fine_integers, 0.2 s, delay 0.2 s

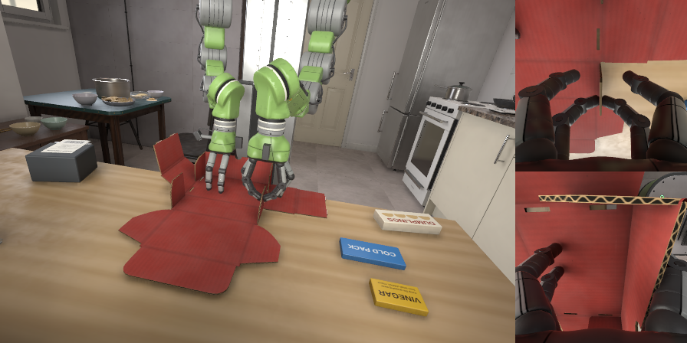R 443 -34 763, 5 0 -100, -100 -1 -5, 98, tips 18 -58 146, 18 55 147, -18 56 147, -18 -63 147. L 570 112 808, 0 0 -100, 0 100 0, 54, tips 18 35 146, 18 -35 146, -18 -8 142, -18 7 142. Base. Camera 1121 180 1103, -91 -15 -40, -20 98 9
44322,-3441,76287,-22025,21904,-579,9758,1827,-5809,14639,1842,5549,14721,-1842,5560,14724,-1842,-6344,14651,57049,11172,80769,-78,31411,12,5446,1838,3516,14642,1842,-3530,14644,-1842,-756,14200,-1842,659,14186,0,0,0

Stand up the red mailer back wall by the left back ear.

43967,-3558,75059,-22279,22152,-50,9206,1828,-5574,14748,1842,5363,14810,-1842,5312,14800,-1842,-5723,14812,54392,11066,82065,-78,31419,9,5461,1839,3556,14690,1842,-3534,14638,-1842,321,13711,-1842,-488,13644,5,-3,-2
